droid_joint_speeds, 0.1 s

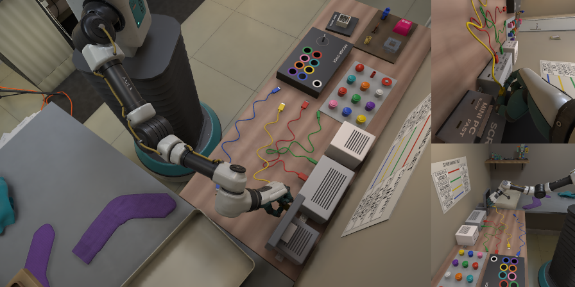R joints 45 37 59 68 -63 -109, 657 -493 109, 69 -27 -67, 37 93 0, 7, tips 20 31 106, 19 62 107, 7 45 63, -10 43 55, -22 42 50. Torso joints 309. Base. Camera 565 -708 1012, -17 39 -91, 97 22 -9

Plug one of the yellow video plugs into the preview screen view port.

[0.01, 0.02, -0.09, 0.14, 0.04, -0.24, 1.00, 0.000, 0.000, 0.000, 0.000, 0.000, 0.000, 0.000, 0.000, 0.000, 0.000, 0.000, 0.000, 0.000, 0.000, 0.000, 0.000, 0.000, 0.000, 0.00]
